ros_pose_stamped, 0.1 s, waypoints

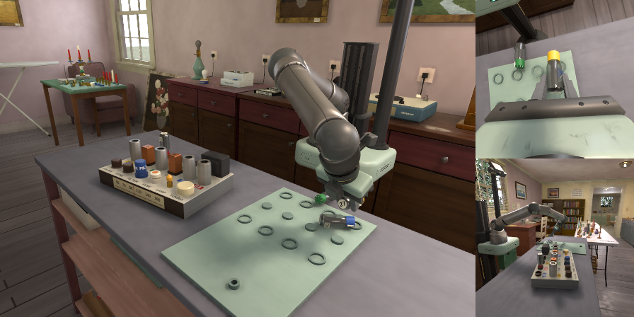R 473 295 95, -56 -5 -83, 8 99 -11, 29. Base. Camera 1119 555 460, -67 -65 -37, -70 71 2
pose: {position: {x: 0.4728, y: 0.2947, z: 0.0950}, orientation: {x: -0.055, y: -0.954, z: 0.043, w: 0.292}}
gripper: {position: 0.0293}
base: {forward: 0.0000, left: 0.0000, turn_left: 0.000}

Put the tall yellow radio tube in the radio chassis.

pose: {position: {x: 0.4781, y: 0.2624, z: 0.1053}, orientation: {x: -0.069, y: -0.962, z: 0.064, w: 0.257}}
gripper: {position: 0.0000}
base: {forward: 0.0000, left: 0.0005, turn_left: 0.000}
